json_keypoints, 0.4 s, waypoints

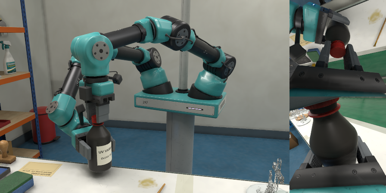R 820 12 833, 42 90 -12, 90 -43 0, 70. L 816 7 933, 0 0 -100, 26 97 0, 32. Camera 1363 428 1163, -87 -43 -25, -44 90 0
{"right": {"points": [769.7, -95.5, 847.4, 779.6, 31.5, 833.2, 861.1, -6.9, 833.3]}, "left": {"points": [816.1, 7.0, 1053.1, 823.3, 32.4, 933.1, 809.7, -18.3, 933.1]}}

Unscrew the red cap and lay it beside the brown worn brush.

{"right": {"points": [769.8, -96.6, 848.1, 783.6, 28.4, 834.1, 856.3, -5.3, 834.3]}, "left": {"points": [817.2, 6.6, 1053.4, 813.2, 14.9, 933.3, 824.2, -1.8, 933.5]}}
